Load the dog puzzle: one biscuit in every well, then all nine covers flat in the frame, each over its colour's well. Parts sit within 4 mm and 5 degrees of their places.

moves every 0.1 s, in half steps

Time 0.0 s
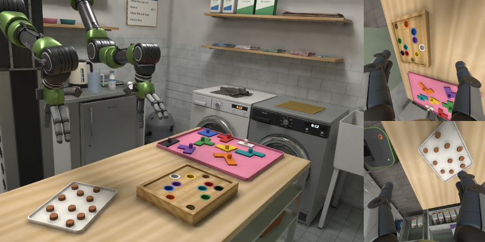C517 R411584478500600500564500423126t500425646i512574647m488574647e360498517 L481584520531588463444548567127t500575645i512426647m488426647e418532595

R493496507t500501500i500499500m500499500 L497498501
R500490490496504495500t500509500i500491500m500491500e493508500 L498498503498500499500
R505486475490508490500t500512500i500488500m500488500e487522498 L497498505
R504486473490508490500t500511500i500489500m500489500 L497498508497500498500
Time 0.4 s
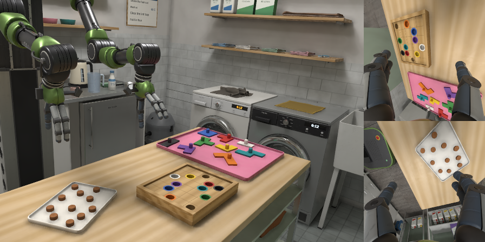C517 R413583476502600497562496422111t500435646i512563647m488563647e359499517 L481584520531588463444548567127t500575645i512426647m488426647e418532595

Rt500510499i500490499m500490499
Rt500511500i500489500m500489500
Rt500511500i500489500m500489500
R494496505t500512500i500488500m500488500
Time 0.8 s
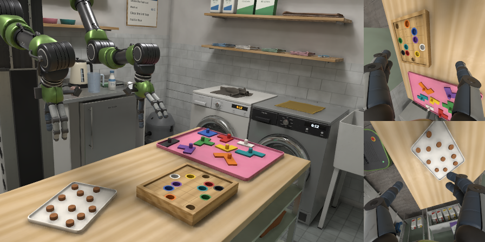C517 R413583474504600495561494421085t500448646i512551647m488551647e358502517 L481584521531587462444549567127t500575645i512426647m488426647e417533596

Rt500511500i500489500m500489500
Rt500511500i500489500m500489500
Rt500511500i500488500m500488500
Rt500512500i500488500m500488500
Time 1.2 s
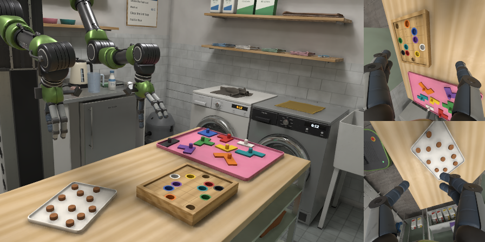C517 R413583474504600495561494421058t500462646i512537647m488537647e358502517 L481584521531587462444549567127t500575645i512426647m488426647e417533596

Rt500501500i500499500m500499500
Rt500511498i500492499m500492499 L496496502
Rt500505500i500495500m500495500 L495496504
Rt500512497i500491498m500491498
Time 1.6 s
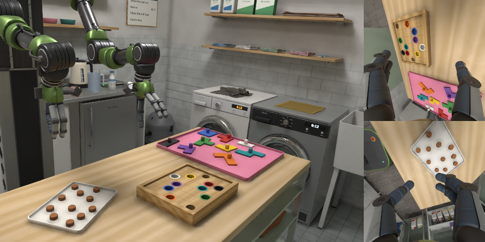C517 R413583474504600495561494421042t500470645i512530647m488530647e358502517 L481583521532587462444549567127t500575645i512426647m488426647e417533597

Rt500522493i500482495m500482495
Rt500498500i500501500m500501500
Rt500491503i500505502m500505502
hold
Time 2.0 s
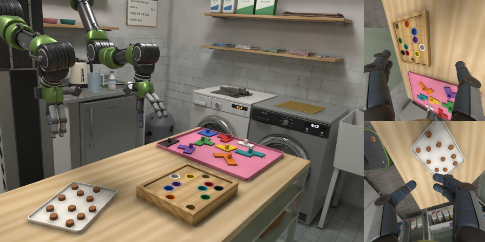C517 R413583474504600495561494421037t500473645i512527646m488527646e358502517 L481583521531587462444549567127t500575645i512426647m488426647e417534597

hold
R493496503498502499500
R497496486495508494500 L497496505499498497500
R498498464490516490500 L497496508498498496500
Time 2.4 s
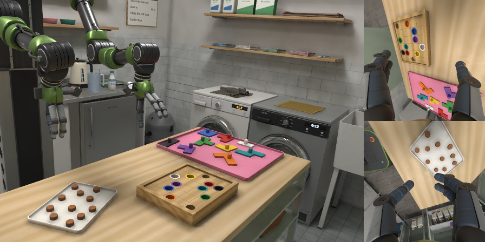C517 R413583473505600494559492420041t500470646i512528647m488528647e357503518 L481583521532587462444550566127t500575645i512426647m488426647e417534597

R484496435485532487500 L494496515495498494500
R462492411482546488500 L493496522491496492500
R429488388484564489500 L489492534489496488500
R400480373484578491500 L485486543486494485500
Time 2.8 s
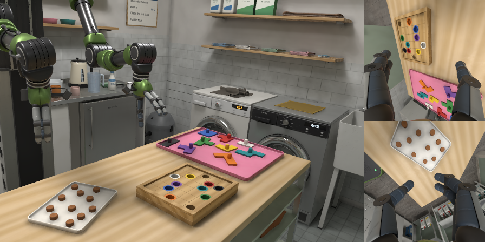C517 R408582458508598483537481409041t500470646i512528647m488528647e352506514 L480583524537583459445555563127t500575645i512426647m488426647e414538601

R374476372490590493500 L479480551482494483500
R356474377493594495500 L475476558482494483500
R344472388498596496500 L473470564482492480500
R336472400501596496500 L470466569482492480500
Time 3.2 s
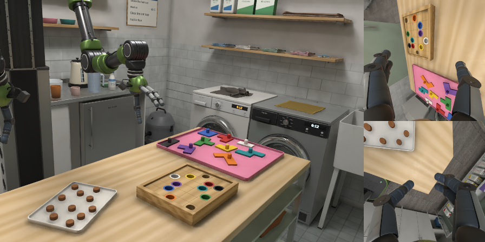C517 R386578438501597478488478403041t500470646i512528647m488528647e338512507 L477579533546575453449566555127t500575645i512426647m488426647e406546611

R330470415502596497500 L467460572482492480500
R328468428505594496500 L464454574481492482500
R327466442508592496500 L460448577481492482500
R326466453510592492500 L456442579481492482500
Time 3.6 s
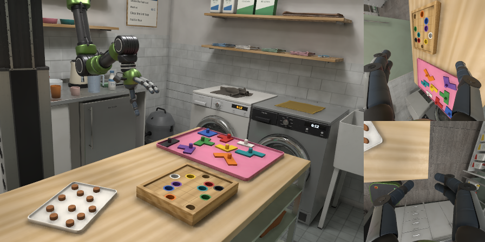C517 R360573426493598482442481421041t500470646i512528647m488528647e323518503 L472572544555565448454576546127t500575645i512426647m488426647e396553623

R328466464510592490500 L453436582482492480500
R332464472511592488500 L450432584482494480500
R337462483512590486500 L447426588481494482500
R343460492513586485500 L446424586481494482500
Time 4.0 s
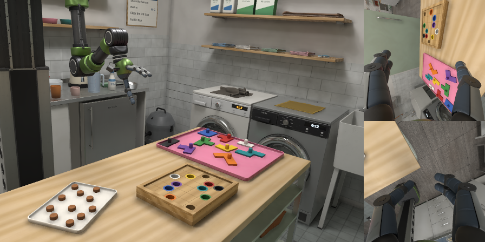C517 R334568422493599492410490457041t500470646i512528647m488528647e308523503 L464561557563554444460584537127t500575645i512426647m488426647e385556636

R362462500510578485500 L450426580484492484500
R385466506510566485500 L457434570486494485500
R419474508507546490500 L469452552
R451484508505528493500 L482470534495498494500
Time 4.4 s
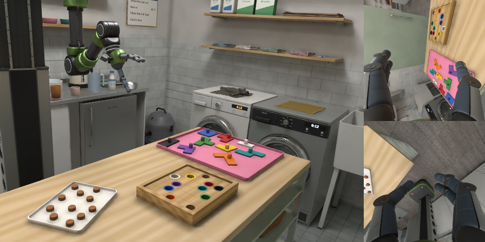C517 R317564422499600499401499488041t500470646i512528647m488528647e296527505 L458551566568546443465589530127t500575645i512426647m488426647e376557645

L491486516497498498500
L497494508
R498496503500502500500
hold
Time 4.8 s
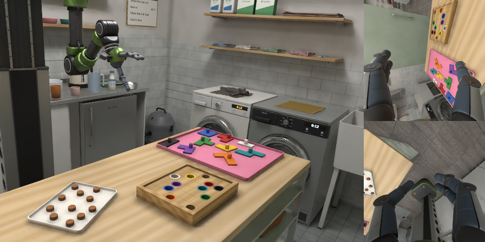C517 R315563422500600500400500494041t500470646i512528647m488528647e294528505 L457550568569544443466590528127t500575645i512426647m488426647e375557647

L499498504
hold
hold
hold
R502496504 L502500504
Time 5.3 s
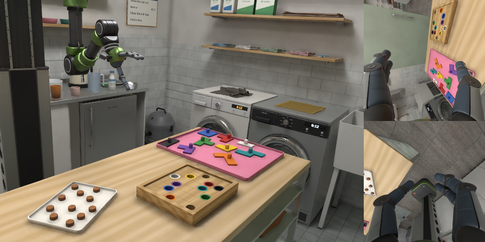C517 R314563422500600500400500494041t500470646i512528647m488528647e294528505 L457550568569544443466590528127t500575645i512426647m488426647e374557647

L504502505
R501496506
hold
hold
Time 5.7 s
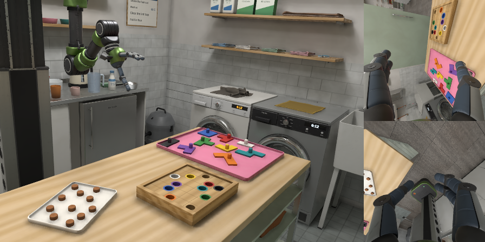C517 R314563422500600500400500494041t500470646i512528647m488528647e294528506 L457550568569544443466590528127t500575645i512426647m488426647e374557647

hold
hold
B503502505
B508507516
B514512528
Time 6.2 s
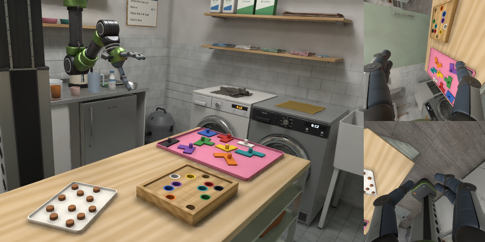C517 R319563422500600500400500492041t500470646i512528647m488528647e298528505 L459549570570544444466590528127t500575645i512426647m488426647e376557648

B519517540
L512504503 B525522551
B529527560
B533530567
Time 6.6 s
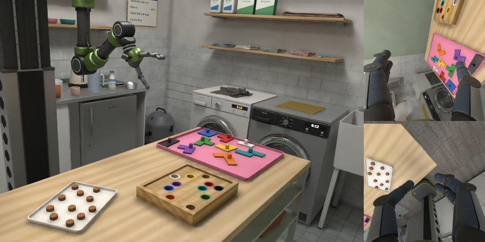C517 R362563422500600500403500478041t500470646i512528647m488528647e329528501 L479550589577544455462590523127t500575645i512426647m488426647e385557653

B535532573
B536534577
B536535579
B536535578
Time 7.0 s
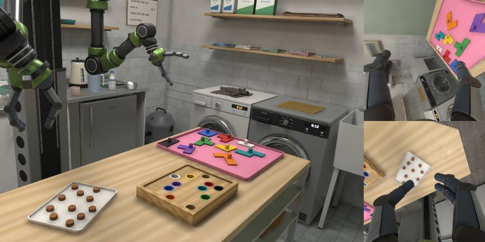C517 R427563434500600500410500456041t500470646i512528647m488528647e377528504 L504550623585544473458590514127t500575645i512426647m488426647e398557665

B536534576
B534532572
B531528566
B527525558
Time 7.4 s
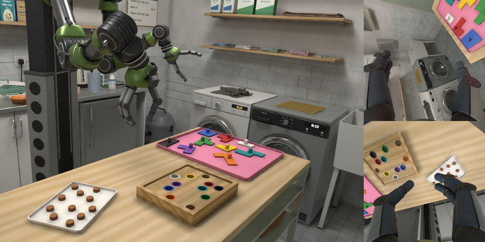C517 R479563456500600500420500440041t500470646i512528647m488528647e421528517 L519550656589544489456590505127t500575645i512426647m488426647e407557679

B523521548
B518516537
B513510526
B507505514
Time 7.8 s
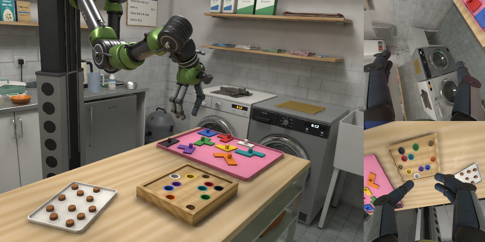C517 R513562479500600499429499430041t500470646i512528647m488528647e443528528 L525550682590544502456590499127t500575645i512426647m488426647e410557687

hold
hold
hold
hold
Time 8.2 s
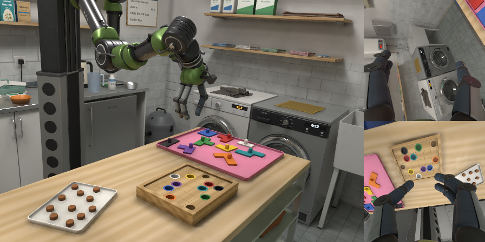C517 R514563479500600500430500429041t500470646i512528647m488528647e445528528 L525550683590544503456590499127t500575645i512426647m488426647e411557687

hold
hold
hold
hold
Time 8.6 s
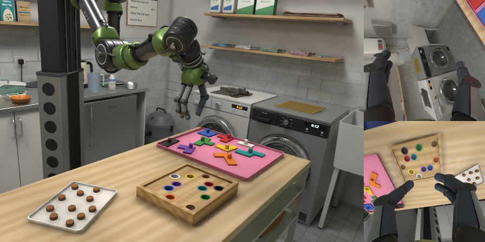C517 R515563480500600500430500429041t500470646i512528647m488528647e445528528 L526550683590544503456590499127t500575645i512426647m488426647e411557687

hold
R496498502
R498506503e503506499 L498506503e503508499
R499518504e503518499 L499520504e503520499
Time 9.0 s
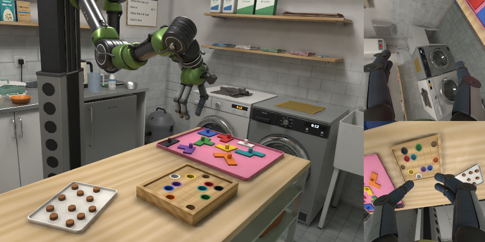C517 R515563479500600500430500429041t500470646i512528647m488528647e445528528 L525550683590544503456590499127t500575645i512426647m488426647e411557687

R499534504e503534499 L499536504e503536499
R499548502e503546499 L499550502e500548500
R499562502e500554500 L499564502e496554499
R497564501e500556500 L497566501e494556501
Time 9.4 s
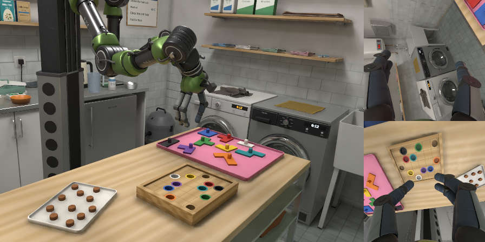C517 R515570479500600500430500429041t500470646i512528647m488528647e445535528 L525557683590544503456590499127t500575645i512426647m488426647e410563687

R496562502e500558500 L496564502e497556501
R498558503e500556500 L498560503e500558500
R498554503e503556499 L498556503e504558501
R498552503e503556499 L498554503e504558501
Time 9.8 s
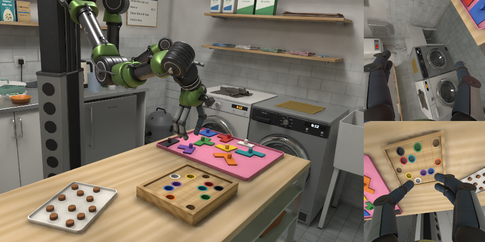C517 R515580479500600500430500429041t500470646i512528647m488528647e445544528 L525567683590544503456590499127t500575645i512426647m488426647e410572687

R498554503e503556499 L498554503e504558501
R499554502e503556499 L499556502e503558499
R499556502e503556499 L499558502e503558499
R499554502e503556499 L499556502e503558499
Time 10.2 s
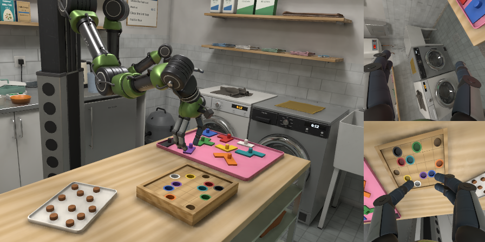C517 R515589479500600500430500429041t500470646i512528647m488528647e445553528 L525576683590544503456590499127t500575645i512426647m488426647e410581687

R498554503e503556499 L498556503e503558499
R498556503e503556499 L498556503e503558499
R498556503e503556499 L498556503e503558499
R498550503e503556499 L498552503e506558499
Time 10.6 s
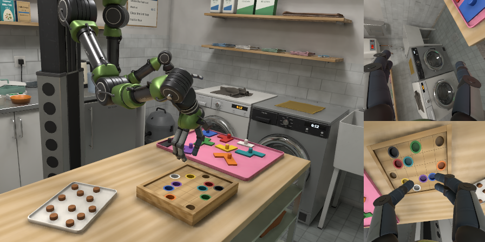C517 R515598479500600500430500429041t500470646i512528647m488528647e445562528 L525585683590544503456590499127t500575645i512426647m488426647e410590687

R499538502e504550498 L499540502e511554498
L499524502e510538500
hold
hold
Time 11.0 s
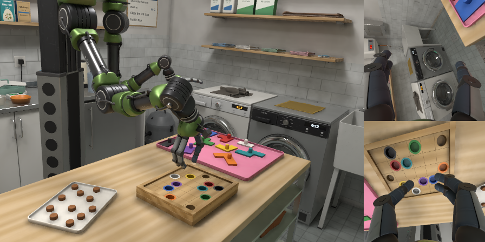C517 R515603479500600500430500429041t500470646i512528647m488528647e445568528 L525590683590544503456590499127t500575645i512426647m488426647e411596687

hold
hold
R496488502
R492480502
R476478496500506500500
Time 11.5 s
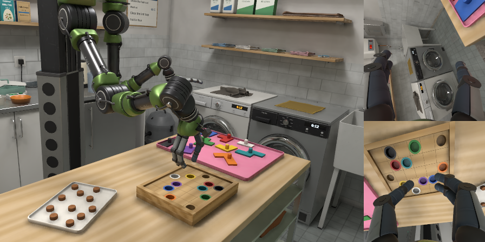C517 R515602479500600500430500429041t500470646i512528647m488528647e445568528 L525590683590544503456590499127t500575645i512426647m488426647e411597687

R450484488500512500500
R410490475500522500500
R370496464500530500500
R339504455500538500500
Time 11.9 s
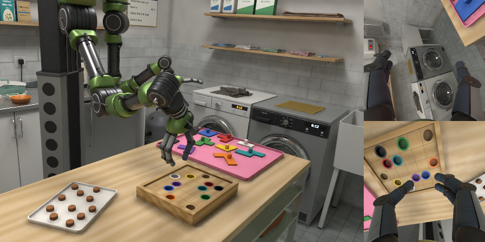C517 R504600476500600500423500436041t500470646i512528647m488528647e438572528 L526590683590544503456590499127t500575645i512426647m488426647e411597687

R321514450500542500500
R315532448500546500500
R310550448500550500500
R310572448502552501500
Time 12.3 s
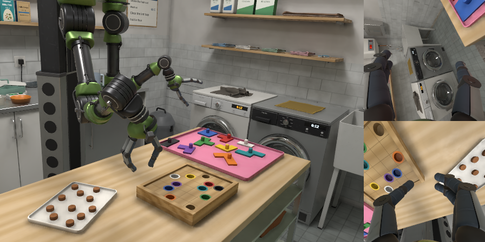C517 R476604467501600500410501456041t500470646i512528647m488528647e423581531 L525590683590544503456590499127t500575645i512426647m488426647e411597687

R313586447501552503500
R323590451499550502500
R336588456499546502500
R361578463499540502500
